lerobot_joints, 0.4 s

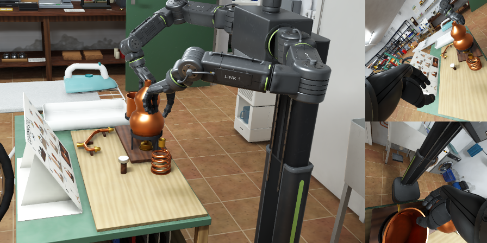R joints 93 64 -116 100 116 -73 -108, 408 -303 207, 11 -11 -99, -68 72 -16, 27, tips 13 19 105, 18 59 105, 4 59 105, -10 60 102, -23 62 92. L joints 84 72 -81 104 108 -55 -29, 513 264 360, 5 -8 -100, -57 82 -9, 22, tips 13 -22 104, 18 -57 105, 3 -57 105, -11 -57 102, -23 -59 92. Torso joints 917. Base. Camera 870 1462 856, -31 -87 -39, -95 31 6
{"right_j1.pos": 93.0, "right_j2.pos": 64.5, "right_j3.pos": -115.9, "right_j4.pos": 99.8, "right_j5.pos": 116.2, "right_j6.pos": -73.2, "right_j7.pos": -107.7, "right_grip.pos": 34, "right_thumb_x.pos": 12.6, "right_thumb_y.pos": 19.5, "right_thumb_z.pos": 104.9, "right_index_x.pos": 18.1, "right_index_y.pos": 59.3, "right_index_z.pos": 105.1, "right_middle_x.pos": 3.6, "right_middle_y.pos": 59.3, "right_middle_z.pos": 105.2, "right_ring_x.pos": -10.1, "right_ring_y.pos": 59.6, "right_ring_z.pos": 102.0, "right_little_x.pos": -23.5, "right_little_y.pos": 61.6, "right_little_z.pos": 92.1, "left_j1.pos": 84.3, "left_j2.pos": 71.7, "left_j3.pos": -81.2, "left_j4.pos": 103.7, "left_j5.pos": 108.1, "left_j6.pos": -55.3, "left_j7.pos": -29.1, "left_grip.pos": 27, "left_thumb_x.pos": 12.6, "left_thumb_y.pos": -22.4, "left_thumb_z.pos": 104.2, "left_index_x.pos": 17.7, "left_index_y.pos": -56.7, "left_index_z.pos": 105.4, "left_middle_x.pos": 3.0, "left_middle_y.pos": -56.9, "left_middle_z.pos": 105.1, "left_ring_x.pos": -10.6, "left_ring_y.pos": -56.9, "left_ring_z.pos": 102.0, "left_little_x.pos": -23.3, "left_little_y.pos": -58.7, "left_little_z.pos": 92.2, "t1.pos": 917.3, "forward.pos": 0.0, "left.pos": 0.0, "turn_left.pos": 0.0}

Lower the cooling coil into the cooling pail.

{"right_j1.pos": 103.1, "right_j2.pos": 71.8, "right_j3.pos": -115.9, "right_j4.pos": 113.1, "right_j5.pos": 119.0, "right_j6.pos": -70.7, "right_j7.pos": -84.6, "right_grip.pos": 44, "right_thumb_x.pos": 12.2, "right_thumb_y.pos": 15.2, "right_thumb_z.pos": 104.9, "right_index_x.pos": 18.0, "right_index_y.pos": 63.2, "right_index_z.pos": 105.1, "right_middle_x.pos": 3.6, "right_middle_y.pos": 63.2, "right_middle_z.pos": 105.2, "right_ring_x.pos": -10.1, "right_ring_y.pos": 63.5, "right_ring_z.pos": 102.0, "right_little_x.pos": -23.4, "right_little_y.pos": 65.4, "right_little_z.pos": 92.0, "left_j1.pos": 86.0, "left_j2.pos": 71.7, "left_j3.pos": -82.7, "left_j4.pos": 103.6, "left_j5.pos": 108.6, "left_j6.pos": -55.2, "left_j7.pos": -29.1, "left_grip.pos": 27, "left_thumb_x.pos": 12.5, "left_thumb_y.pos": -22.3, "left_thumb_z.pos": 104.2, "left_index_x.pos": 17.7, "left_index_y.pos": -56.7, "left_index_z.pos": 105.4, "left_middle_x.pos": 3.1, "left_middle_y.pos": -57.0, "left_middle_z.pos": 105.0, "left_ring_x.pos": -10.6, "left_ring_y.pos": -57.0, "left_ring_z.pos": 102.0, "left_little_x.pos": -23.3, "left_little_y.pos": -58.8, "left_little_z.pos": 92.2, "t1.pos": 914.6, "forward.pos": 0.0, "left.pos": -0.1, "turn_left.pos": 0.0}
